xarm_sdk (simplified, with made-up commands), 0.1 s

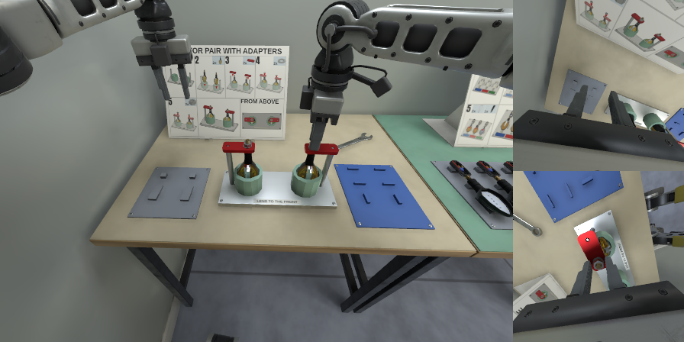R 504 -64 162, 0 0 -100, -100 7 0, 25. L 586 284 212, 0 0 -100, 29 -96 0, 39. Base. Head 8 44. Camera 121 12 423, 71 10 -70, 14 -99 0
right.set_servo_cartesian([504.5, -64.0, 162.0, -179.9, 0.0, -93.9])
right.set_gripper_position(193)
left.set_servo_cartesian([586.0, 284.1, 211.9, 179.9, 0.2, 16.6])
left.set_gripper_position(299)
base.move(0.0, 0.0, 0.0)
head.move(8.3, 44.0)

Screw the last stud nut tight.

right.set_servo_cartesian([504.6, -64.1, 161.9, -179.9, 0.0, -66.6])
left.set_servo_cartesian([586.0, 284.0, 211.8, 179.9, 0.2, 16.6])
base.move(-0.1, 0.0, 0.0)
head.move(8.1, 44.0)
